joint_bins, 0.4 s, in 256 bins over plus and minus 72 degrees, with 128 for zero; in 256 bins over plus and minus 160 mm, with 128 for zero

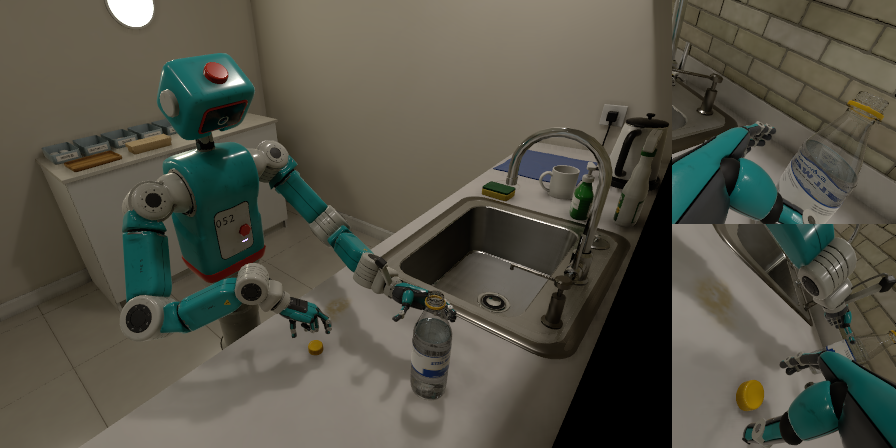R joints 34 29 -45 113 38 -68 6, 343 -24 50, 11 5 -99, 67 73 11, 57, tips 10 -2 82, 16 64 83, 4 65 83, -6 26 44, -14 26 40. L joints 44 16 -37 67 -28 -22 147, 538 84 123, 72 -68 -14, -68 -73 0, 63, tips 10 21 73, 13 -82 74, 3 -83 75, -8 -83 72, -19 -80 58. Torso joints 435. Camera 800 -386 617, -62 61 -49, 72 69 -6

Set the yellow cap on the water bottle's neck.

130 122 124 110 130 131 123 197 128 128 128 128 128 127 128 128 128 128 129 127 128 128 127 140 100 158 86 81 149 141 255 128 127 129 128 128 128 128 129 129 128 130 129 128 129 130 128
